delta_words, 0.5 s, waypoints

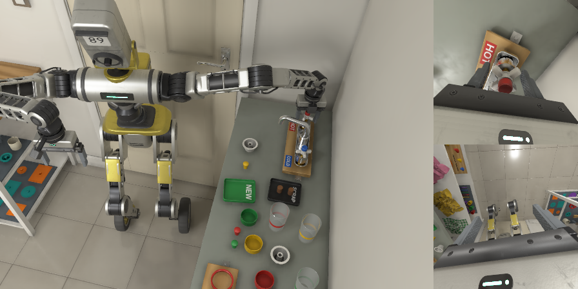R -458 932 743, 0 100 0, -100 0 3, 110. L 397 1118 1131, 0 100 0, 100 0 -2, 66. Camera 1190, 1 75 66, 100 -2 0

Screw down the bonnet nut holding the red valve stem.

R right 0 tipaway 0 L up 38 away 1 tipaway 0
